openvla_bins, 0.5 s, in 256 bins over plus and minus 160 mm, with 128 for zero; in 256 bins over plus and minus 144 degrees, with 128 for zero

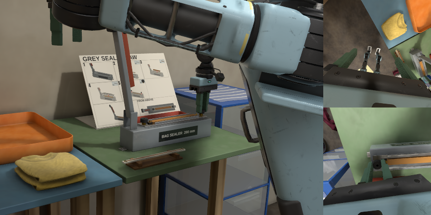R 150 5 1491, -6 97 22, -68 12 -72, 23. L -204 -152 872, -4 97 23, 13 -22 97, 110. Base. Camera 441, 4 -97 -23

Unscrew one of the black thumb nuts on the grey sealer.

128 128 128 128 140 131 90 128 128 128 128 128 128 255 128 128 128
